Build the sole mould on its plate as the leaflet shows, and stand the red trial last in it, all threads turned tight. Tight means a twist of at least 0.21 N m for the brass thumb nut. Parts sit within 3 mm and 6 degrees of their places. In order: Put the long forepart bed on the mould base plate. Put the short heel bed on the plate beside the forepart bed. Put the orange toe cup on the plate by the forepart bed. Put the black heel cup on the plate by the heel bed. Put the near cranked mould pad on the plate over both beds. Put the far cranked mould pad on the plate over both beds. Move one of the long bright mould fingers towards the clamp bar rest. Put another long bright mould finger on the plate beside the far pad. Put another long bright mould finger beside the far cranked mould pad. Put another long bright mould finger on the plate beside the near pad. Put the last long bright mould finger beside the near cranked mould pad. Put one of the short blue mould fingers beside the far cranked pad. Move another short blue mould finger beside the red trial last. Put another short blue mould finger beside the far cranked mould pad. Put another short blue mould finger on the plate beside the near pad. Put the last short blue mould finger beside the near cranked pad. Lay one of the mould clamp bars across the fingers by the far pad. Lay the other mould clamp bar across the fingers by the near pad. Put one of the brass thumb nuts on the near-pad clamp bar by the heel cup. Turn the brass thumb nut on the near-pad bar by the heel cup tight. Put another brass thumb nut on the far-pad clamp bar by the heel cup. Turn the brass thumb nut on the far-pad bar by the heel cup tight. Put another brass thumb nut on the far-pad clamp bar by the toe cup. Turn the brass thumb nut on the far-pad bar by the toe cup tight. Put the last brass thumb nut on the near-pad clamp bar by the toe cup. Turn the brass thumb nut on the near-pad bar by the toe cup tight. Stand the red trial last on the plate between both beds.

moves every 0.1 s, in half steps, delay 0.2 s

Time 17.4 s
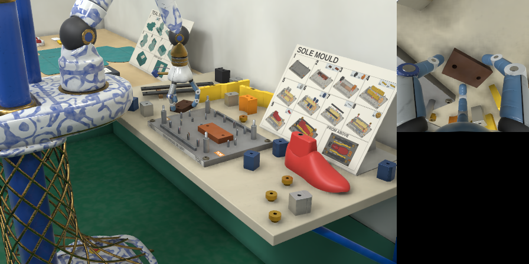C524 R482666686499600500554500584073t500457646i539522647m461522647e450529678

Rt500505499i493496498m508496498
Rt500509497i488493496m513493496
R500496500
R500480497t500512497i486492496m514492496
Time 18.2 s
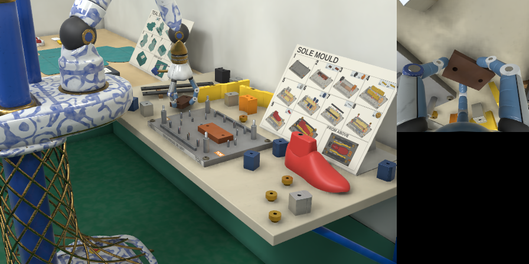C524 R482660685500600501559500581060t500462646i533519646m467520646e445525676

R498466470499546502500
R497476465499550502500e477486497
R497484462500548500500
R494492465500540500500
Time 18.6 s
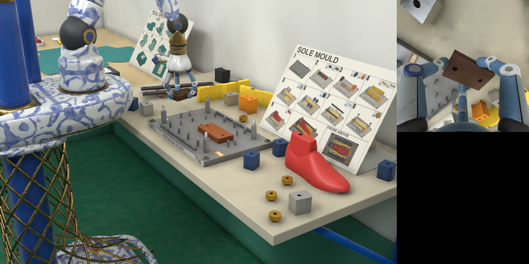C524 R481652678500600501583500556059t500462646i532519646m467519646e439520673

R496496469500534500500
R499498469497534500500
R500500464497538500500
R503500454500550500500
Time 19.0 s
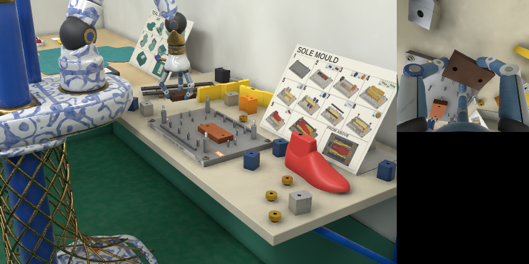C524 R481651671500600500595500530059t500462646i532519646m467519646e438519672

R507500445500562500500
R515500441500566500500
R521500440500568500500
R522498449500560500500
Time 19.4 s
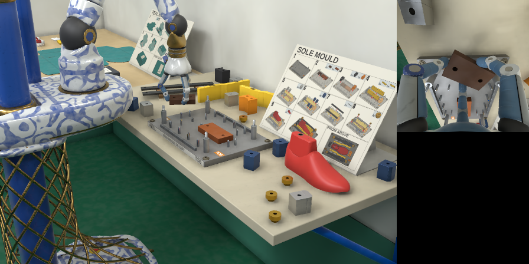C524 R482651660500600501599500486059t500462646i532519646m467519646e441519670

R522498462498550499500e515514509
R519500472498538499500e513514513
R517500478500530500500
R520500475500534500500
